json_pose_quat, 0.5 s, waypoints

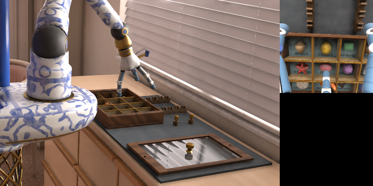R 512 284 109, 36 0 -93, -43 -89 -16, 142, tips 0 -82 146, 71 41 147, -71 41 147. Base. Camera -324 -1386 614, 44 86 -27, 90 -44 7
{"arm": {"position": [0.512, 0.284, 0.109], "rotation": [0.042, -0.955, 0.234, -0.176], "gripper": 0.142, "thumb": [0.000, -0.082, 0.146], "index": [0.071, 0.041, 0.147], "middle": [-0.071, 0.041, 0.147]}, "base": [0.000, 0.000, 0.000]}

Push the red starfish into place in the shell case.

{"arm": {"position": [0.467, 0.279, 0.109], "rotation": [-0.010, -0.987, -0.134, -0.089], "index": [0.071, 0.041, 0.146]}}
